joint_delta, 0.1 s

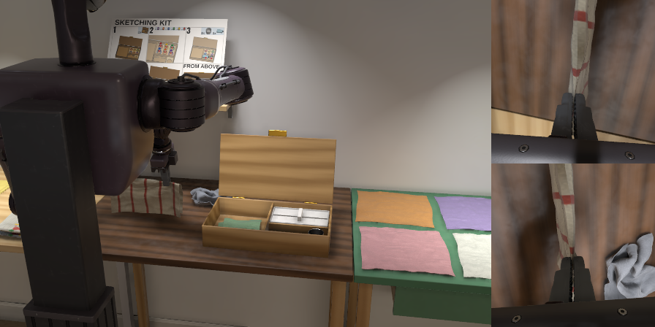R joints 87 15 -106 87 -69 -15 71, 517 -22 135, 23 0 -97, 97 0 23, 2. L joints 9 0 -12 103 -7 -99 -72, 517 139 136, 22 0 -97, -97 1 -22, 2. Torso joints 818. Base. Camera -1003 -557 814, 92 16 -36, 17 -99 -1

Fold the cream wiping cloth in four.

R500500500500500500500502 L500500500500500500500501 B500500500
